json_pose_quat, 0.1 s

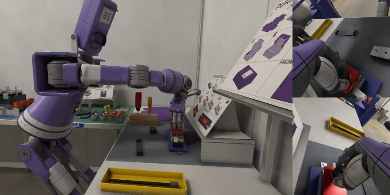R 574 -56 114, 0 0 -100, -41 -91 0, 21, tips 16 29 125, 24 65 125, 6 64 125, -11 43 56. L 575 144 114, 0 -1 -100, 48 88 -1, 21, tips 16 -29 124, 25 -65 126, 6 -65 125, -10 -43 56. Base. Camera 460 -887 382, -6 99 -16, 100 6 2
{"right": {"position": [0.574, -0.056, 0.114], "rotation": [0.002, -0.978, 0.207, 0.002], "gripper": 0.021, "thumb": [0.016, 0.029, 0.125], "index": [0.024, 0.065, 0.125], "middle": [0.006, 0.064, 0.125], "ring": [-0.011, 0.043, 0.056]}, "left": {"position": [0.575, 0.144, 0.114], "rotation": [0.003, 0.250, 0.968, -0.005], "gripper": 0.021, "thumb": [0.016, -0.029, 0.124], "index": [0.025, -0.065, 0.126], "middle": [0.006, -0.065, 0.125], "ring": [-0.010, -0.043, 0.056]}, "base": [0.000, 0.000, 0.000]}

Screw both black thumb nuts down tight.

{"right": {"position": [0.574, -0.056, 0.115], "rotation": [-0.001, -0.979, 0.205, 0.001], "gripper": 0.023, "thumb": [0.016, 0.027, 0.125], "middle": [0.006, 0.065, 0.125]}, "left": {"position": [0.575, 0.144, 0.115], "rotation": [0.001, 0.251, 0.968, 0.001], "gripper": 0.023, "middle": [0.006, -0.067, 0.125], "ring": [-0.010, -0.042, 0.056]}}
